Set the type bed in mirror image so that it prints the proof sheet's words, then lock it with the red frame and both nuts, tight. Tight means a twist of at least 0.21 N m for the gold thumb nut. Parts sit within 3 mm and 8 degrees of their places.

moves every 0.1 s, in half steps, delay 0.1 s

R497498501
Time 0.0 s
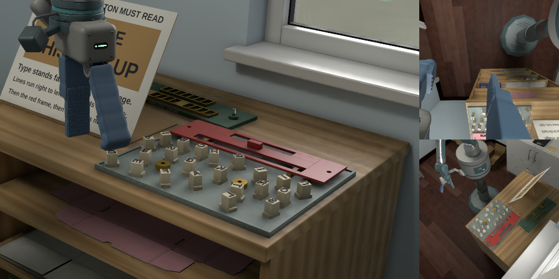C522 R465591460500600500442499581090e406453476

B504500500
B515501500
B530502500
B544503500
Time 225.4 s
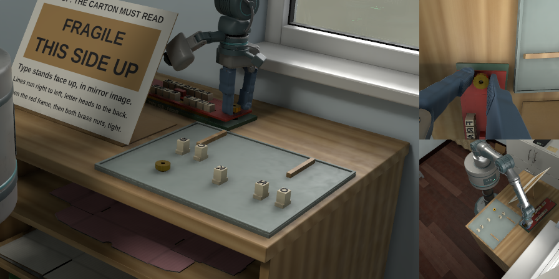C522 R523640627500600500418500443029e466513581

hold
hold
hold
hold
R496496500500530500500
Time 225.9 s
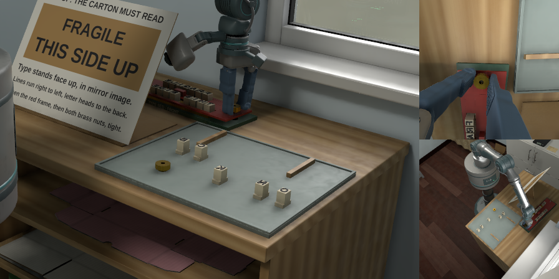C522 R523640627500600500417499444028e466513581

R494498504500562500500
R494498508500588500500
R495496511503600499500
R497496512503608499500
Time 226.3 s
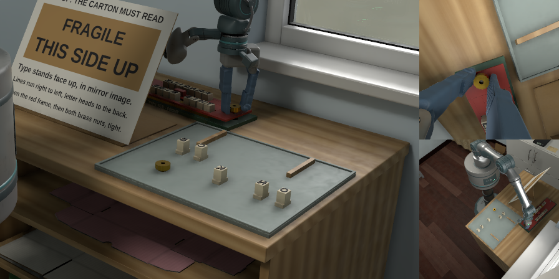C522 R522640628499600499400499494028e466514582

R500496511503610499500
R502496510503610499500
R505496509503610499500
R507496508501610498500
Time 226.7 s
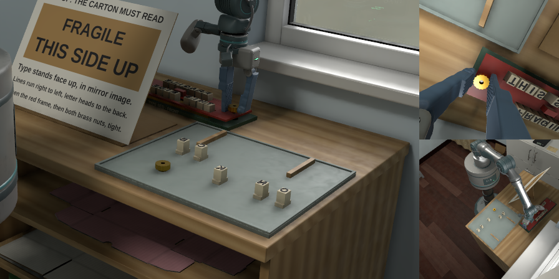C522 R523640631499600500425499566028e466516583

R508496506501610498500
R512496503501610498500
R511496500501608498500
R512496499502596496500
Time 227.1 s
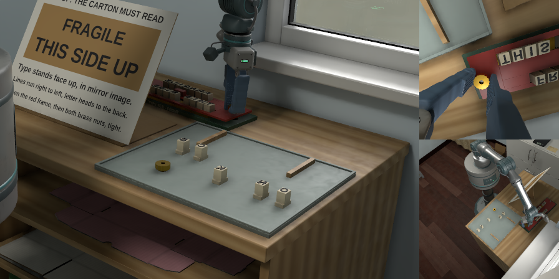C522 R525640632499600500491500600028e466518583

R508496497501580498510
R504496495501548498507
hold
R500496496499502497500
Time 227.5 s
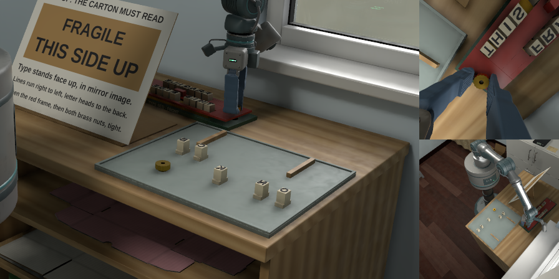C522 R527640633500600501529499596035e467519583

R497496497498494499500
R495496498500470500500
R491496500500438500500
R487496501500412500500
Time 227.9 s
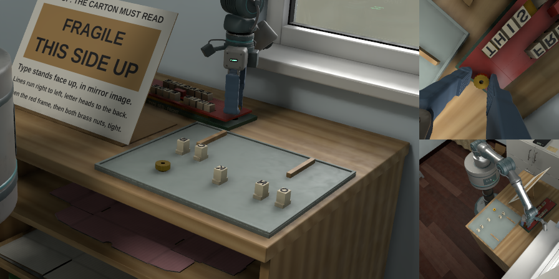C522 R526640633500600500510500600035e466518583

R484496497500398500500
R484496493500392500500
R485496489500390500500
R486498487499390502500
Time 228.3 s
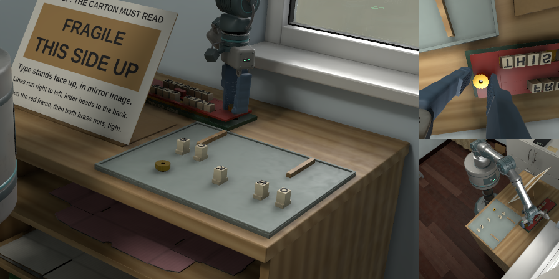C522 R523640631500600500433500574035e465515583

R489498486499390502500
R494498484499390502500
R495496482500390500500
R497498481500390500500
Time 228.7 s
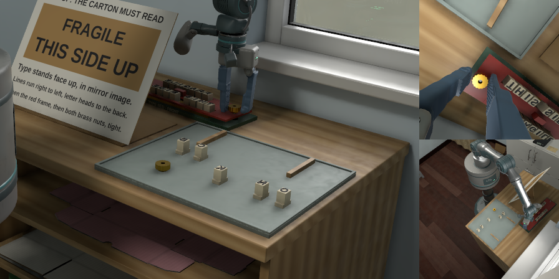C522 R522640629500600501400500506035e466513582

R501498483498392499500
R505500485497404501500
R507498490497420501483
R505498494500452500500
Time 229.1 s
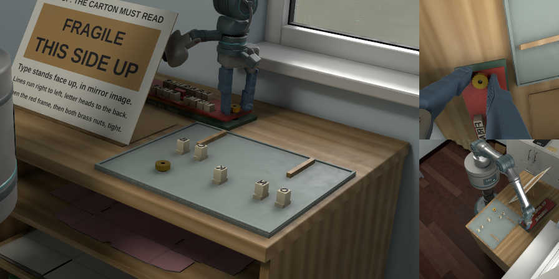C522 R523641627499600500413499450035e466513581

R501496498
hold
hold
hold
hold
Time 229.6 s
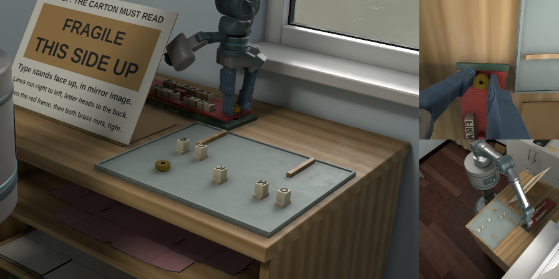C522 R523641626499600500417499444029e466513581

hold
R496496498
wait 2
R495496502500532500500
R493496506500568500500
R493496510501598498500
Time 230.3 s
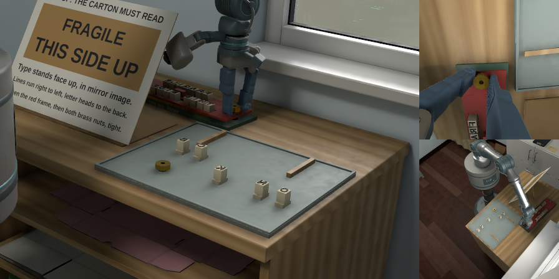C522 R523641627499600499407499463029e466513582

R494496513501612498500
R496496514503620499500
R501496513503622499500
R503496512503622499500
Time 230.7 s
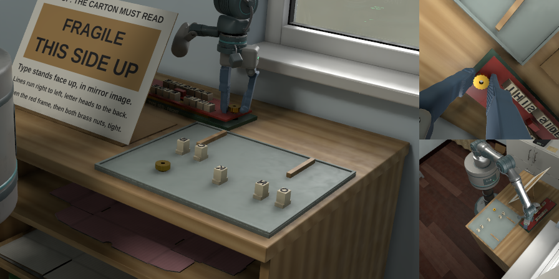C522 R523641630499600499414499551029e466515583

R507496510503622499500
R509496509503622497500
R511496505502622496500
R513496501501622498500
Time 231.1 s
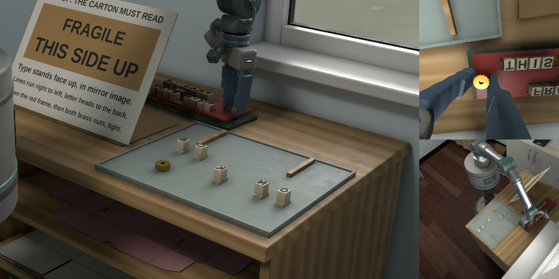C522 R524641632499600500471500596029e466517583

R512496499501622498500
R513496495501622498500
R512496492501624498500
R509496489501624498500
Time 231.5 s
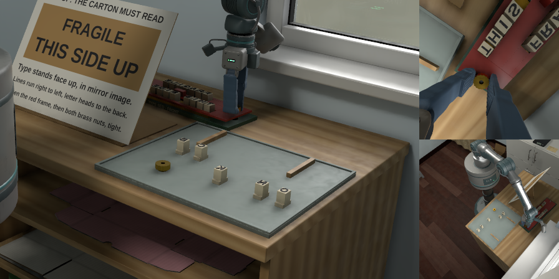C522 R527641632500600501553500585029e467519583

R508496486501622498500
R506496483501622498500
R502496481500622500500
R499496482500622500500
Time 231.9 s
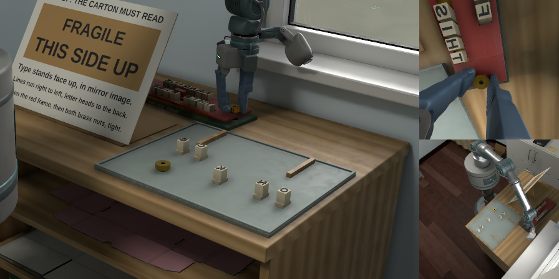C522 R529641630500600501599500515029e468519581

R496496480498620499500
R492496483498608499500
R491496485500590500510
R493496490499554502507
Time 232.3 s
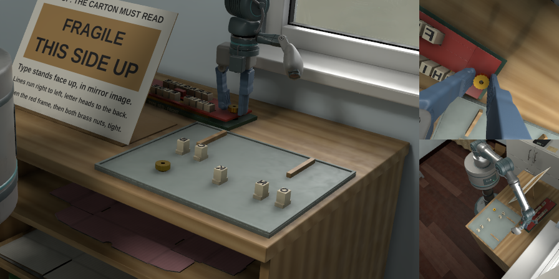C522 R529641627501600501579500439033e468517580

hold
hold
R498496499498494499500
R501496503498466499500
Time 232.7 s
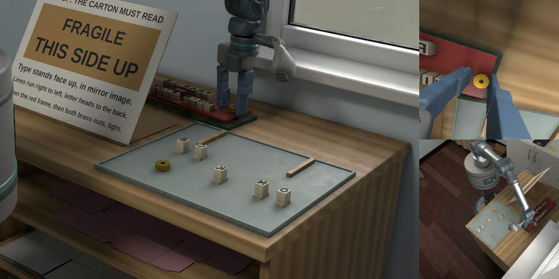C522 R529641627500600500577500437036e468517580

R505494504500432500500
R504494511500402500500
R502494514500386500500
R497498516500380500500
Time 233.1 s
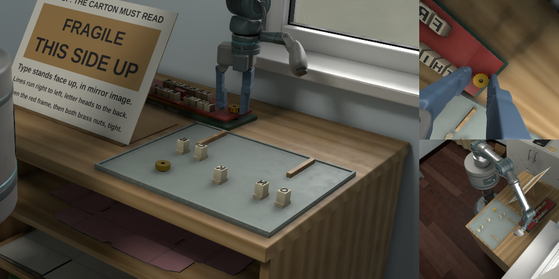C522 R530640629500600499600500492036e468519581

R495498515500378500500
R492498514500378500500
R488496512502378501500
R485496509502380501500
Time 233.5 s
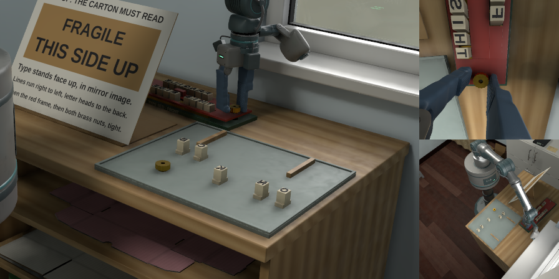C522 R528640632500600500564500577036e467520583

R482496505502380501500
R481498503500378500500
R480498500500378500500
R480496495500378500500
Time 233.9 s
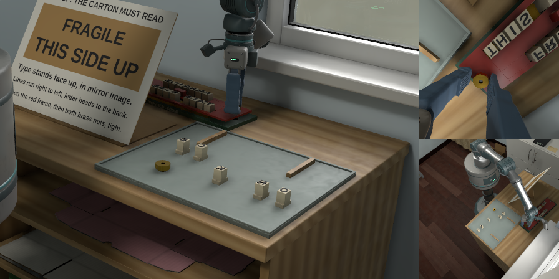C522 R525640633500600500484500599036e466518584

R482496492499378502500
R483496488499378502500
R487498485499380502500
R490498483499380502500
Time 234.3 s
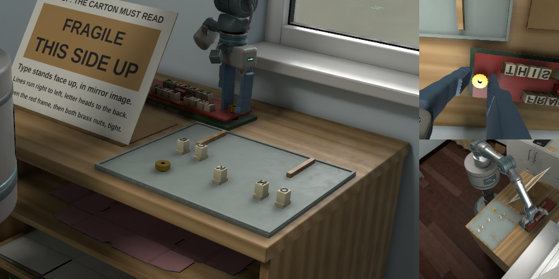C522 R522640631500600500421500562036e465515583

R493498482499378502500
R496498480499378502500
R500500480500382500500
R506500483500394500500
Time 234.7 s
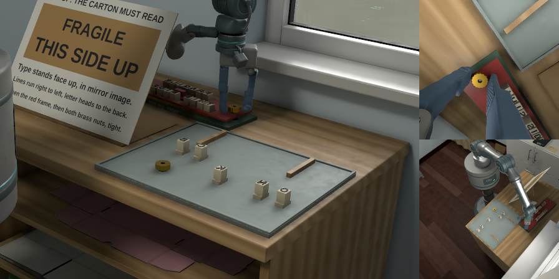C522 R522641627500600500404500473036e466513582

R508498488498412499483
R505496494498446499500
hold
hold
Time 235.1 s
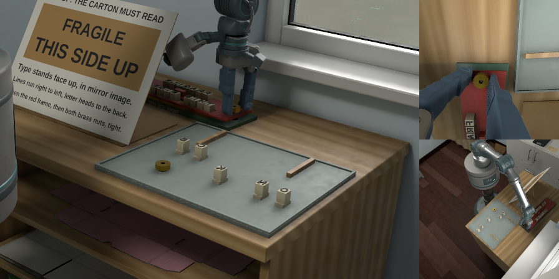C522 R523641627500600500417500444029e466513581

R496498498500500500500
hold
hold
hold
R495498502500534500500
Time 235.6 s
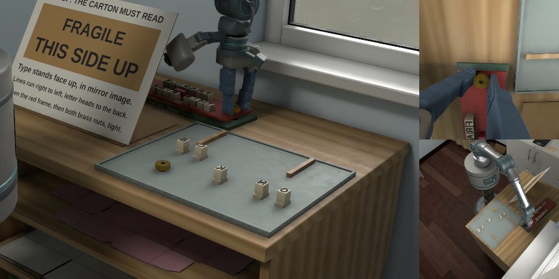C522 R523641627500600500418500443028e466513581

R493498506500570500500
R493498510500600500500
R494498513503612499500
R499498513503618499500
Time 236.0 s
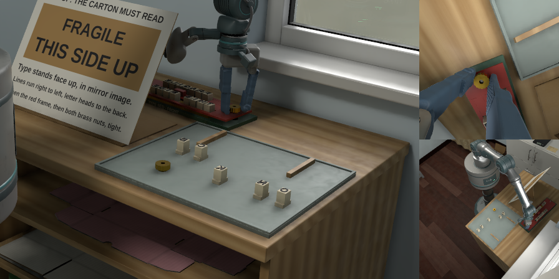C522 R522641629499600499400499501028e466514583

R501498513503620499500
R504498511503622499500
R507498510503622499500
R510498507503622497500
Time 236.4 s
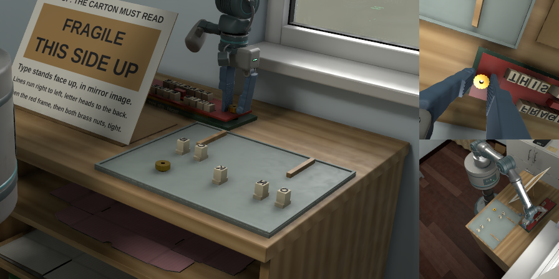C522 R523641631499600500434499575028e466517583

R511498505502622496500
R513498501501622498500
R512498497501622498500
R513498495501622498500
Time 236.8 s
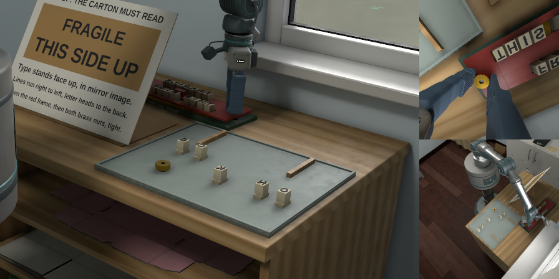C522 R526641632499600500514500599028e467519583

R513498490501622498500
R510498487501622498500
R508498486501622498500
R506498483501622498500
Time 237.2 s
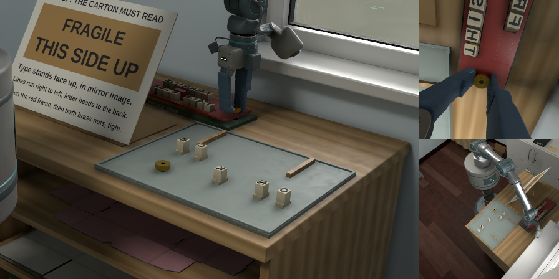C522 R529641631500600501589500546028e468520582

R502498481499622497500
R497498481498622499500
R496498480498618499500
R492498483500608500500
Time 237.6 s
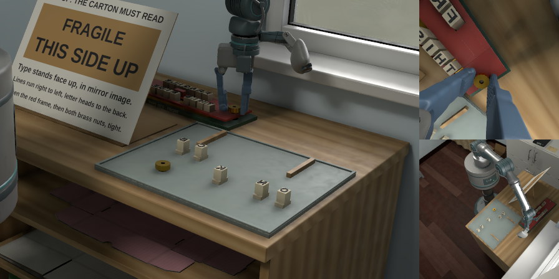C522 R529641628501600500596499473028e468518581

R491498485500588500510
R493498490499554502507
hold
hold
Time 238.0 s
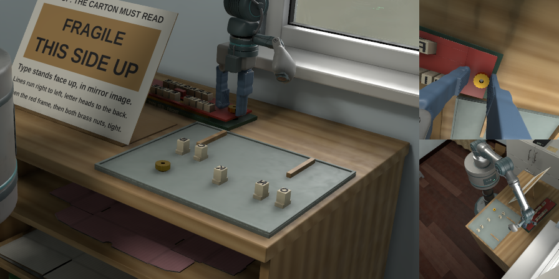C522 R529641626500600500577500436035e468517580

R498496499498492499500
R502494501498466499500
R506492505500434500500
R506494511500404500500
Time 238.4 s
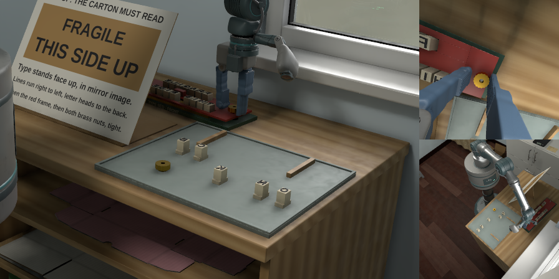C522 R530640627500600500592500462035e468518581

R502496514500386500500
R497496516500380500500
R493496515500378500500
R490496513500378500500
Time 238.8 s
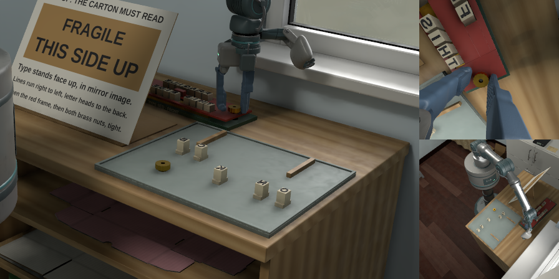C522 R530640630500600500594500533035e468520582

R488498512502378501500
R484498511502378501500
R483498508502378501500
R481496503500378500500
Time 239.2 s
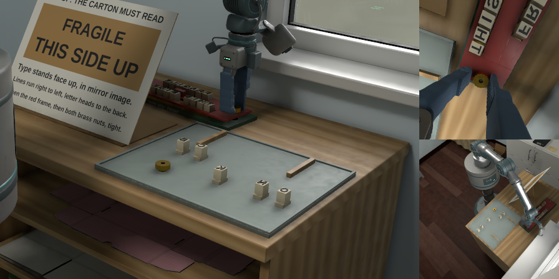C522 R527640633500600500526500596035e467519583

R481496498500380500500
R481496494500380500500
R482496492499378502500
R483498488499378502500
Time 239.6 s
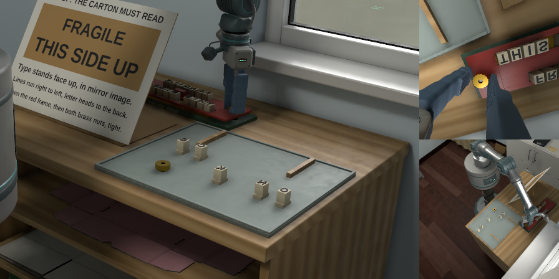C522 R523640632500600500445500583035e466516584

R486498487499378502500
R490498483499380502500
R493496482500378500500
R496500479499378502500
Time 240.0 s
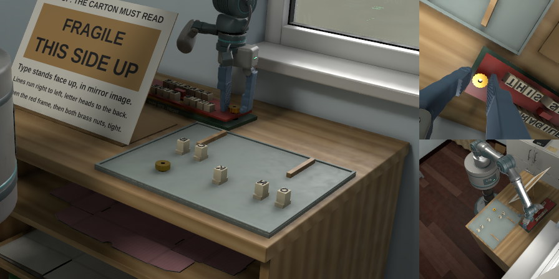C522 R521640629500600500401500513035e465513583

R500502480499380502500
R505502485497394501500
R507500490498412499483
R505496494500448500500
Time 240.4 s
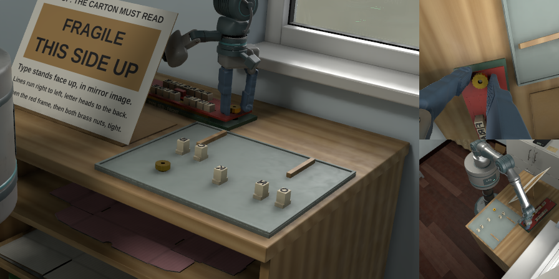C522 R523641627500600500416500446029e466513582

R500496496500480500500
hold
R497496497
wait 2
R496496500500534500500
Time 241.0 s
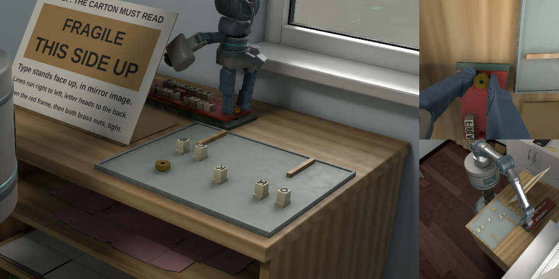C522 R523641627499600500418499443028e466513581

R493496506500570500500
R493496510501600498500
R495496511501614498500
R499496513503620499500
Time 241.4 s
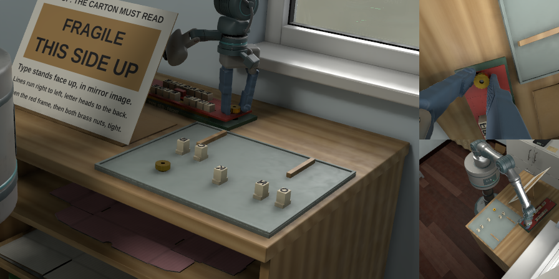C522 R522641628500600499401499490028e466514583

R501496512503622499500
R504496511503624499500
R507496510503624499500
R510496507503624499500
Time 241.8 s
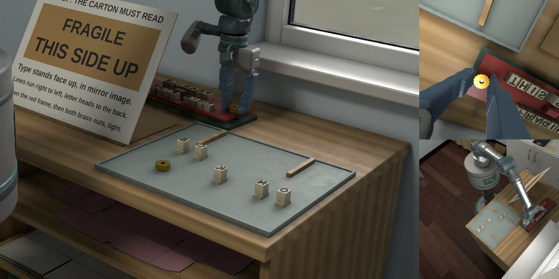C522 R523641631499600499434500575028e466517583

R512496503502624496500
R513496501502624496500
R512496497501624498500
R512496492501624498500
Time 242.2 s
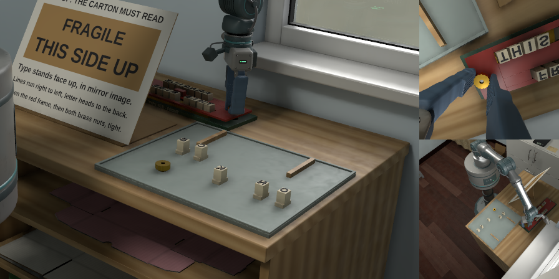C522 R526641632499600500502500600028e467519583

R511496490501624498500
R510496487501624498500
R507496485501624498500
R504496482501624498500
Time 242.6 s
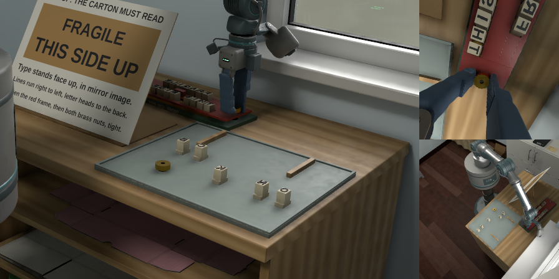C522 R529641631500600501577500564028e468520582

R502496481500624500500
R497496481500624500500
R496496480498620499500
R492496483497608501500
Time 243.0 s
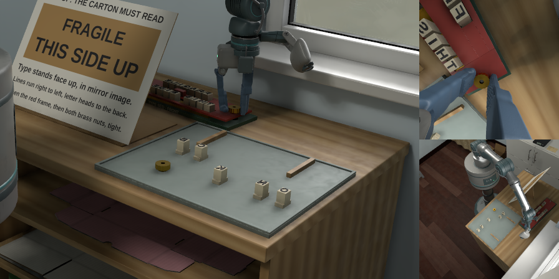C522 R529641628501600501597500474028e468518581

R491496485497590501510
R491496490499556502507
hold
hold
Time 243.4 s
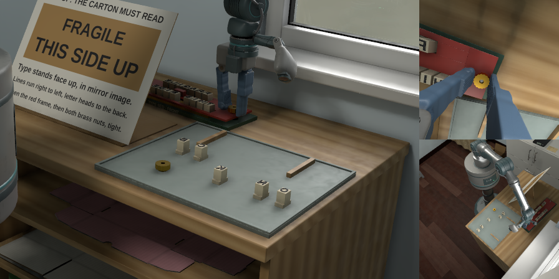C522 R528641626500600500577500436038e468517580

R500498500498494499500
R503494503498468499500
R506492507500434500500
R506492511500404500500
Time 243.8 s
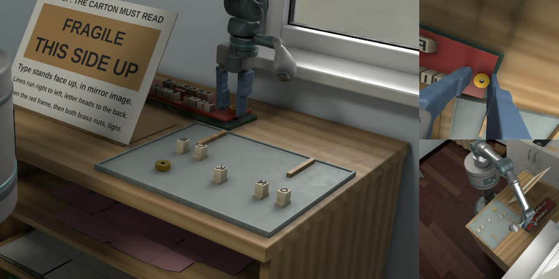C522 R529641627500600500589500454035e468518581

R503494512500388500500
R498496514500380500500
R495496515500378500500
R491498516500378500500
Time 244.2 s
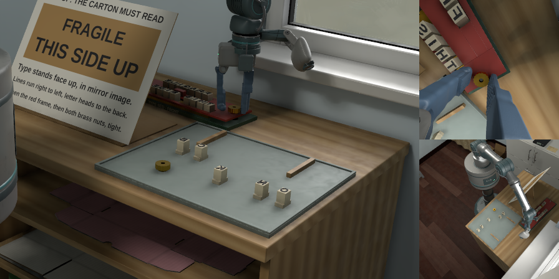C522 R530640630500600500597500523035e468520582

R487498514500378500500
R483498510502378501500
R482496505502378501500
R482496501502378501500
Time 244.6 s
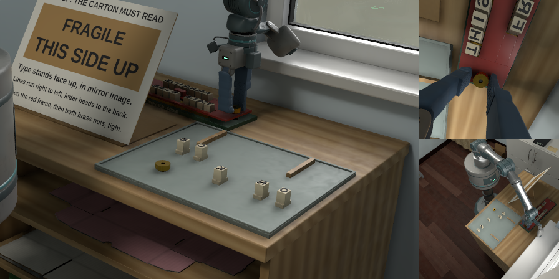C522 R527640633500600500546500589035e467519583

R481496498500378500500
R482496496500378500500
R482498492500380500500
R483498488499380502500
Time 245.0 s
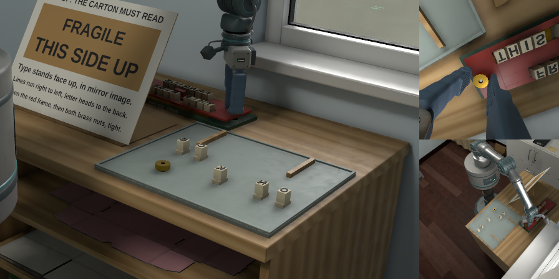C522 R524640632500600500454500589035e465516584

R487498485499378502500
R489496484499378502500
R493498482499378502500
R496500480499378502500
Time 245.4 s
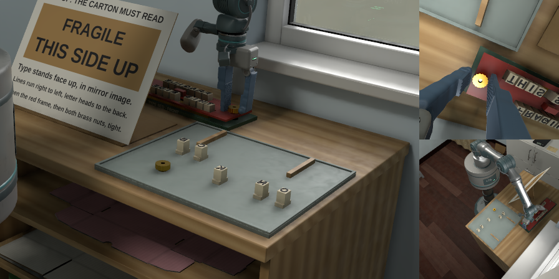C522 R522640630500600500403500524035e465513583

R500504480500382500500
R504502482498394499500
R508500488498412499483
R505496494498446499500
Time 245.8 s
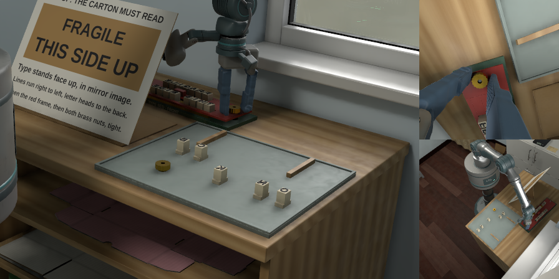C522 R522641627500600500410500457035e466513582

hold
hold
hold
R496496498500500500500
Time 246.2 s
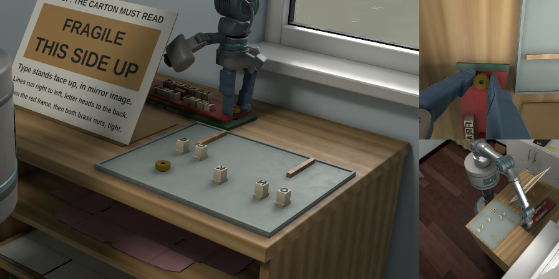C522 R523641627500600499418500443028e466513581

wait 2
R495496502500534500500
R493496506500570500500
R493496510502600501500
R494496513502612501500
